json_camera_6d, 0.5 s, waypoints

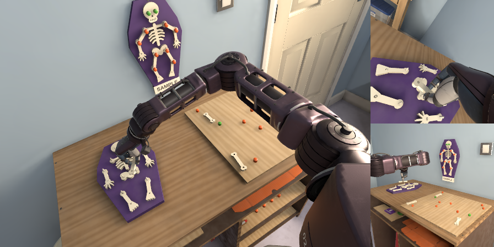R -171 126 697, 15 71 69, -99 11 10, 3, tips 13 27 104, 13 49 106, 5 37 59, -8 34 53, -18 33 48. Base. Camera 640, -13 -71 -69
{"arm": {"position": [-0.171, 0.126, 0.697], "rotation": [0.002, 0.697, -0.717, -0.989, 0.106, 0.101], "gripper": 0.003, "thumb": [0.013, 0.027, 0.104], "index": [0.013, 0.049, 0.106], "middle": [0.005, 0.037, 0.059], "ring": [-0.008, 0.034, 0.053], "little": [-0.018, 0.033, 0.048]}, "base": [0.000, 0.000, 0.000]}

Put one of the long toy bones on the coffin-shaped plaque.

{"arm": {"position": [-0.217, 0.179, 0.694], "rotation": [0.151, 0.672, -0.725, -0.979, 0.204, -0.014], "gripper": 0.000, "thumb": [0.012, 0.029, 0.104], "index": [0.014, 0.045, 0.104], "middle": [0.005, 0.037, 0.059], "ring": [-0.008, 0.034, 0.053], "little": [-0.018, 0.033, 0.048]}, "base": [0.000, 0.000, 0.000]}
